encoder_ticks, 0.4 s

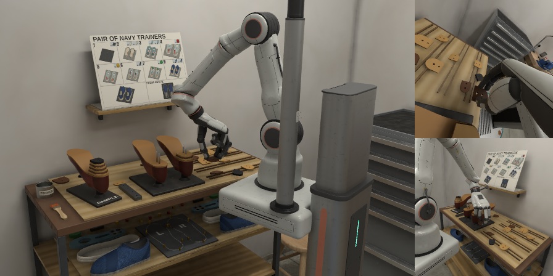R joints -7 9 126 -55 83 117, 434 -72 118, 1 2 -100, -43 -90 -2, 28, tips 22 46 176, 33 92 178, 9 99 178, -15 61 80, -31 59 73. Torso joints 530. Base. Camera -719 1252 717, 64 -72 -29, -75 -67 0
1964,2152,3478,1417,2990,3375,28,22,46,176,33,92,178,9,99,178,-15,61,80,-31,59,73,530,0,0,2048

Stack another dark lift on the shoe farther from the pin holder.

1907,2177,3307,1376,3195,3254,14,22,56,173,33,89,177,9,94,177,-14,61,79,-31,59,73,530,0,0,2048
